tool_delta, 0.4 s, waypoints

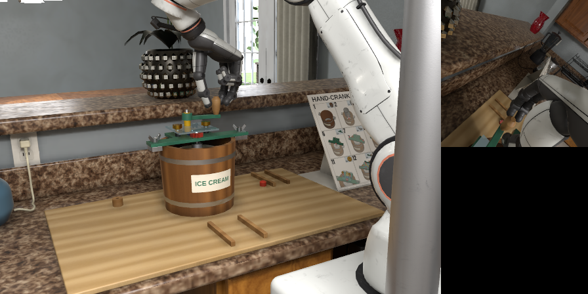R -17 152 1177, 0 100 3, 78 -2 63, 33, tips 21 39 177, 34 93 178, 9 94 178, -14 57 94, -30 55 85. Base. Camera 430, -1 24 97, 100 3 0

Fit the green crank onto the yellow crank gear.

R500500501500500500488t500508500i500498500m500491500r500500500l500500500 B500500500
